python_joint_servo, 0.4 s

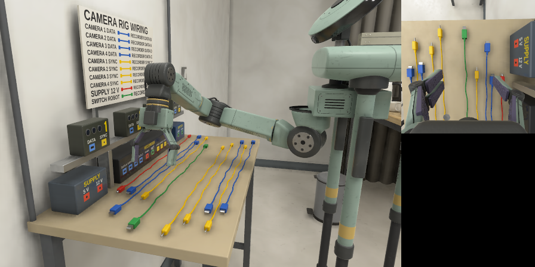R joints 18 97 -64 95 102 -99 -7, 661 301 120, 1 27 -96, 100 -3 0, 100. Torso joints 580. Base. Camera 336 999 381, 25 -94 -23, -97 -26 0
arm.servo_j([0.316, 1.697, -1.119, 1.658, 1.786, -1.730, -0.120])
arm.gripper.move(0.100)
torso.move(0.580)
base.move(0.000, 0.000, 0.000)

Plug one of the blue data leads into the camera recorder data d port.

arm.servo_j([0.345, 1.662, -1.167, 1.503, 1.738, -1.718, -0.324])
arm.gripper.move(0.056)
